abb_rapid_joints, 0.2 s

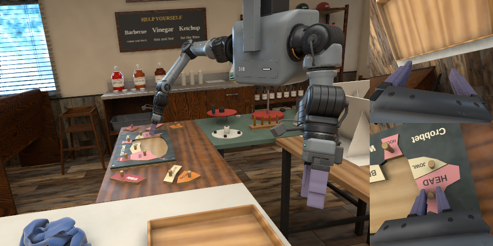R joints 59 103 -105 104 -24 -13 -66, 289 -639 43, 33 -18 -93, -48 -88 -1, 25. L joints 6 6 26 121 17 -108 87, 434 468 172, 34 13 -93, -73 -59 -35, 94. Torso joints 456. Base. Camera 911 740 487, -51 -82 -26, -83 55 -7
T_ROB_R: MoveAbsJ [59.0,102.7,-105.3,103.9,-24.0,-12.9,-65.5], vmax, fine, tool0;
T_ROB_R: g_MoveTo 25.4;
T_ROB_L: MoveAbsJ [5.5,6.1,26.2,120.9,16.5,-107.8,86.6], vmax, fine, tool0;
T_ROB_L: g_MoveTo 94.0;
Set_torso [455.6];
Set_base [0.0,0.0,0.0];

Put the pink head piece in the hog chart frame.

T_ROB_R: MoveAbsJ [59.0,102.7,-105.3,103.8,-23.9,-12.8,-65.5], vmax, fine, tool0;
T_ROB_R: g_MoveTo 31.5;
